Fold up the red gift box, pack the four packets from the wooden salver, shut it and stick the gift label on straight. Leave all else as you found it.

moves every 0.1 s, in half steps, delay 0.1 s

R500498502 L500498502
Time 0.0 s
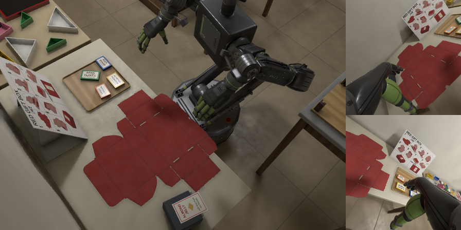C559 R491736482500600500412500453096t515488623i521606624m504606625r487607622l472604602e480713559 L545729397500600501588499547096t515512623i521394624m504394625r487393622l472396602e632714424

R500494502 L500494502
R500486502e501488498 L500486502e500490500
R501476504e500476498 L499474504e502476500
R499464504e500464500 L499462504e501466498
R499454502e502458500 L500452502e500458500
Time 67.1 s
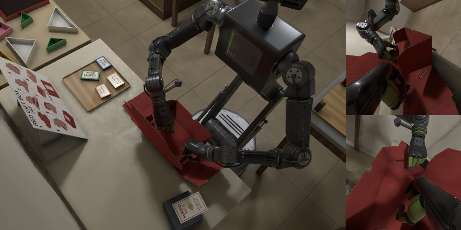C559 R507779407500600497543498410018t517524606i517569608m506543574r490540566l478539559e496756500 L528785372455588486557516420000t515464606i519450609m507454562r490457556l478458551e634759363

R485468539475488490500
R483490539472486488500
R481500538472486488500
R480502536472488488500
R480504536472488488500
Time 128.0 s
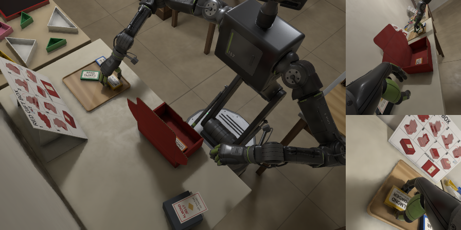C559 R440788471500600500421500438052t515513624i524580625m506580625r490540565l478539559e495724552 L559755358483598505594518471030t515476624i523431626m506431625r490460566l478461559e659737356

Rt501518498i499493500l501500497
Rt501518497i499491499m500490498r500500497
Rr500500497l501500498
Rl501500498
Rm500490498r500500497l500500498
R502494501
R502470501t500518497r500501497l500500498
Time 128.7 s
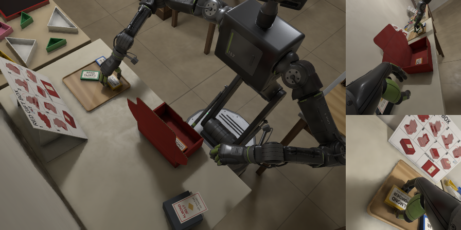C559 R440788471500600500421500438050t516514624i523579625m506579625r490540560l479539554e495724552 L559755358483598505594518471030t515476624i523431626m506431625r490460566l478461559e659737356

R504442499
R516418488
R527410477r499501498l500501498
R529426476
R524452482
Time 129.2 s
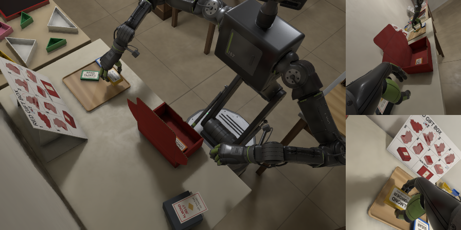C559 R443770468500600500422500438050t515514624i523579625m506579625r490541557l479540552e494720553 L559755358483598505594518471030t515476624i523431626m506431625r490460566l478461559e659737356

R514474488r500502499l500501499
R505490497
hold
hold
R528496479500498500500
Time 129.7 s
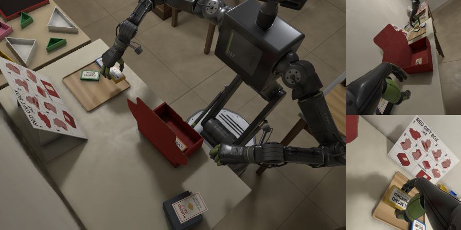C559 R446766466500600500422500438050t515514624i523579625m506579625r490543556l478541551e494720552 L559755358483598505594518471030t515476624i523431626m506431625r490460566l478461559e659737356

R555492455
R576488433500496500500e480522462
R589486420500496500500e474528445
R595488412500496500500e470540423
R594492408500496500500e471544408
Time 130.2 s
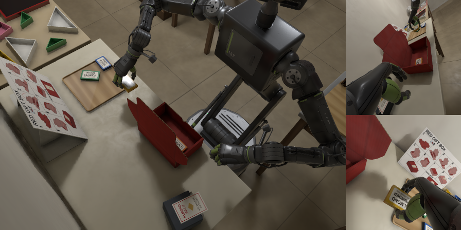C559 R466764448500600500424500436050t515514624i523579625m506579625r490543556l478541551e488727539 L559755358483598505594518471030t515476624i523431626m506431625r490460566l478461559e659737356

R587494404500496500500
R582494401500494500500
R582496401
R583498403500496500500
R587500404e509520372
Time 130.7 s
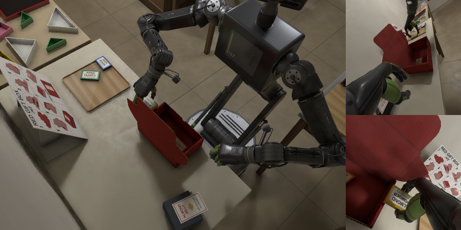C559 R489763420500600500426501432050t515514624i523579625m506579625r490543556l478541551e484737507 L559755358483598505594518471030t515476624i523431626m506431625r490460566l478461559e659736356

R585510413e518516382
R563546437
R538584462498500500500
R517594485
R504580501
